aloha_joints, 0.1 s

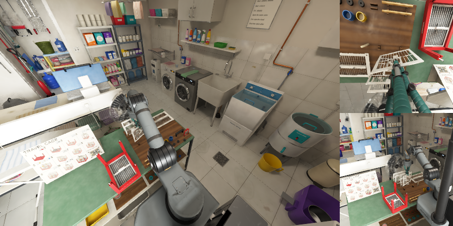R joints 3 6 60 62 -18 67 106, 696 -82 244, 1 0 -100, -73 69 -1, 9. Torso joints 982. Base. Camera 7 116 984, 59 -47 -66, -62 -78 0
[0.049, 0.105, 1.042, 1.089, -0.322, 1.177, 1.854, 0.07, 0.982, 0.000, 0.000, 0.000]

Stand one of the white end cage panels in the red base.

[0.056, 0.042, 0.980, 1.082, -0.358, 1.277, 1.606, 0.00, 0.982, 0.000, 0.000, 0.000]
